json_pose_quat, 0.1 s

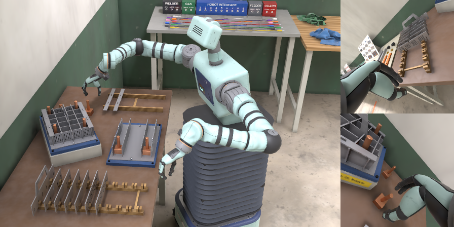R 631 -232 125, -1 1 -100, 91 -41 -1, 53, tips 13 7 105, 18 72 106, 3 72 105. L 478 470 114, 9 1 -100, -96 -25 -9, 14, tips 12 -26 105, 17 -52 106, 4 -53 106. Base. Camera 864 1588 1105, -29 -80 -52, -94 33 0
{"right": {"position": [0.631, -0.232, 0.125], "rotation": [0.006, -0.839, -0.544, 0.002], "gripper": 0.053, "thumb": [0.013, 0.007, 0.105], "index": [0.018, 0.072, 0.106], "middle": [0.003, 0.072, 0.105]}, "left": {"position": [0.478, 0.470, 0.114], "rotation": [0.032, -0.790, 0.612, -0.030], "gripper": 0.014, "thumb": [0.012, -0.026, 0.105], "index": [0.017, -0.052, 0.106], "middle": [0.004, -0.053, 0.106]}, "base": [0.000, 0.000, 0.000]}

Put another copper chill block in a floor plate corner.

{"right": {"position": [0.654, -0.249, 0.110], "rotation": [0.003, -0.858, -0.514, 0.000]}}
